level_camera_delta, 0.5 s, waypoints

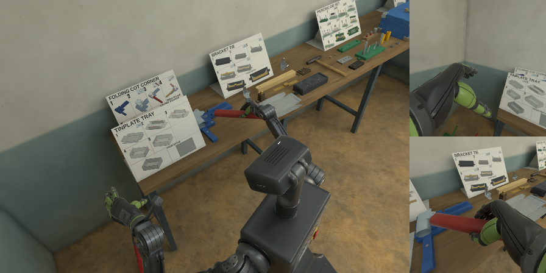R 107 1044 1218, -63 74 25, 28 -10 96, 36, tips 15 21 124, 21 71 125, 3 73 125, -12 72 121, -27 73 109. L -343 824 564, -15 55 82, 89 43 -13, 96, tips 15 12 123, 21 -106 124, 4 -106 125, -13 -107 122, -28 -104 102. Base. Camera 1172, -7 70 71, 100 9 0

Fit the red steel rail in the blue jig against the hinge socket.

R435537436500542501486t501527492i499487497m501491498r500497499l499499500 L500500500500500500500 B500500500
